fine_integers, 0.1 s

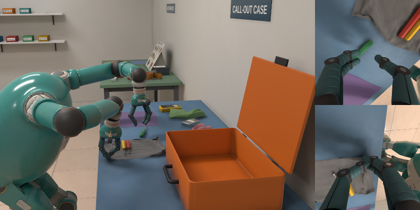R 329 -223 824, -14 20 -97, -99 0 14, 0, tips 0 -3 145, 12 -4 144, -12 4 147. L 489 32 874, 0 0 -100, -90 -43 0, 33, tips 0 26 145, 12 -25 146, -12 -25 146. Base. Camera 346 -1591 1419, 13 95 -27, 99 -14 -1
32919,-22330,82409,-21625,21896,3737,0,0,-284,14461,1151,-367,14397,-1152,449,14720,48944,3235,87371,26589,-16693,79,3343,0,2561,14510,1152,-2490,14630,-1151,-2493,14642,0,0,0

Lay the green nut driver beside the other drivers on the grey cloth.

32934,-22301,82382,-21628,21893,3741,10,0,2074,12957,1151,-1713,13564,-1152,-1757,13518,49266,3411,86871,25144,-18860,198,3361,0,2540,14508,1152,-2425,14621,-1152,-2428,14630,0,-3,0
